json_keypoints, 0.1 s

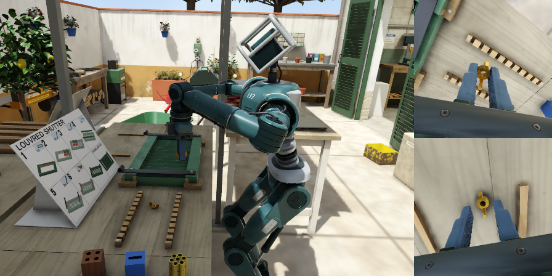R 455 -406 34, 0 0 -100, -100 -9 0, 31. L 376 381 186, 0 0 -100, -35 94 0, 17. Base. Camera 273 1274 569, 2 -94 -34, -100 -3 3
{"right": {"points": [454.6, -405.9, 153.8, 480.0, -403.5, 33.8, 429.7, -408.1, 33.7]}, "left": {"points": [376.1, 380.2, 306.0, 369.6, 397.7, 186.1, 382.5, 363.5, 186.0]}, "base": [0.0, 0.0, 0.000]}

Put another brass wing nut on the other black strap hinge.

{"right": {"points": [454.8, -407.2, 138.6, 480.3, -405.4, 18.6, 429.9, -408.8, 18.5]}, "left": {"points": [376.1, 380.2, 306.1, 372.5, 390.0, 186.1, 379.6, 371.2, 186.0]}, "base": [0.0, -0.1, 0.000]}
